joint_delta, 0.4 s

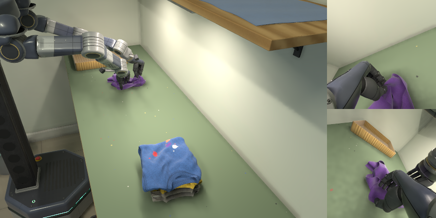R joints 7 86 -132 62 -4 21 94, 528 71 799, 4 15 -99, 20 97 16, 33, tips 15 23 124, 21 71 125, 4 71 125, -13 71 122, -28 74 109. L joints 15 63 -78 60 24 -75 78, 650 120 825, 1 0 -100, -88 -47 -1, 0, tips 15 -32 124, 21 -47 125, 4 -46 125, -13 -47 122, -28 -49 109. Torso joints 567. Base. Camera 336 -1324 1563, 26 79 -56, 95 -30 1

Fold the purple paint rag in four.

R516500499513498499492502t500499500i500500500m500500500r500500500l500500500 L500500500500500500500501t501490497i499506498m500502499r500500500l500499500 B500500500
